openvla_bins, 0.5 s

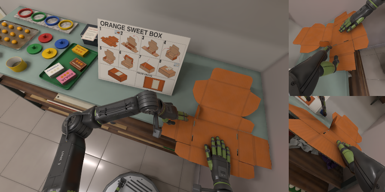R 309 301 655, 6 11 99, 30 -95 9, 30, tips 56 104 74, 27 144 97, 4 153 102, -18 145 98, -40 123 85. L 98 119 637, -10 48 87, -99 7 -15, 55, tips 34 -78 99, 27 -143 96, 4 -153 103, -9 -38 59, -21 -38 55. Base. Camera 1510, 6 -46 -89

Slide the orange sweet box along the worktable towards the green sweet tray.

128 128 128 128 128 128 39 128 128 128 128 128 128 128 128 128 128 128 128 128 128 128 155 85 157 146 192 122 146 128 128 128 128 128 128 128 128 128 128 128 128 128 128 128 128 128 128
